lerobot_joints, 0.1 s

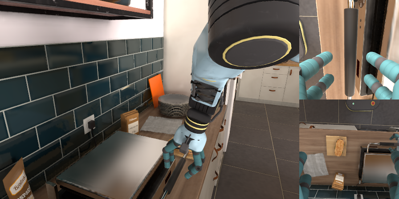R joints -30 135 66 106 -46 100 146, 371 -177 555, 0 0 -100, 0 100 0, 112, tips 19 -66 131, 19 66 131, -19 66 131, -19 -66 131. L joints 100 26 -128 109 -110 54 89, 452 90 168, 26 -1 -97, 97 -5 26, 45, tips 19 31 131, 19 -30 131, -19 -30 131, -19 31 131. Torso joints 814. Camera 342 596 540, 36 -88 -31, -93 -37 -1
{"right_j1.pos": -30.3, "right_j2.pos": 135.1, "right_j3.pos": 66.5, "right_j4.pos": 106.0, "right_j5.pos": -45.9, "right_j6.pos": 100.0, "right_j7.pos": 146.3, "right_grip.pos": 100, "right_thumb_x.pos": 18.6, "right_thumb_y.pos": -65.8, "right_thumb_z.pos": 131.2, "right_index_x.pos": 18.6, "right_index_y.pos": 65.7, "right_index_z.pos": 131.2, "right_middle_x.pos": -18.6, "right_middle_y.pos": 65.7, "right_middle_z.pos": 131.2, "right_ring_x.pos": -18.6, "right_ring_y.pos": -65.7, "right_ring_z.pos": 131.2, "left_j1.pos": 100.2, "left_j2.pos": 25.9, "left_j3.pos": -127.9, "left_j4.pos": 109.3, "left_j5.pos": -110.4, "left_j6.pos": 53.8, "left_j7.pos": 88.8, "left_grip.pos": 40, "left_thumb_x.pos": 18.6, "left_thumb_y.pos": 31.0, "left_thumb_z.pos": 131.1, "left_index_x.pos": 18.6, "left_index_y.pos": -30.5, "left_index_z.pos": 131.4, "left_middle_x.pos": -18.6, "left_middle_y.pos": -30.5, "left_middle_z.pos": 131.4, "left_ring_x.pos": -18.6, "left_ring_y.pos": 30.5, "left_ring_z.pos": 131.4, "t1.pos": 814.0}

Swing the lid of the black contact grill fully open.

{"right_j1.pos": -30.5, "right_j2.pos": 134.8, "right_j3.pos": 66.3, "right_j4.pos": 106.6, "right_j5.pos": -46.1, "right_j6.pos": 99.6, "right_j7.pos": 146.5, "right_grip.pos": 100, "right_thumb_x.pos": 18.6, "right_thumb_y.pos": -65.8, "right_thumb_z.pos": 131.2, "right_index_x.pos": 18.6, "right_index_y.pos": 65.7, "right_index_z.pos": 131.2, "right_middle_x.pos": -18.6, "right_middle_y.pos": 65.7, "right_middle_z.pos": 131.2, "right_ring_x.pos": -18.6, "right_ring_y.pos": -65.7, "right_ring_z.pos": 131.2, "left_j1.pos": 92.5, "left_j2.pos": 24.7, "left_j3.pos": -126.8, "left_j4.pos": 102.5, "left_j5.pos": -115.0, "left_j6.pos": 52.4, "left_j7.pos": 87.5, "left_grip.pos": 41, "left_thumb_x.pos": 18.6, "left_thumb_y.pos": 31.2, "left_thumb_z.pos": 130.3, "left_index_x.pos": 18.6, "left_index_y.pos": -30.8, "left_index_z.pos": 131.4, "left_middle_x.pos": -18.6, "left_middle_y.pos": -30.8, "left_middle_z.pos": 131.4, "left_ring_x.pos": -18.6, "left_ring_y.pos": 30.9, "left_ring_z.pos": 131.4, "t1.pos": 817.4}
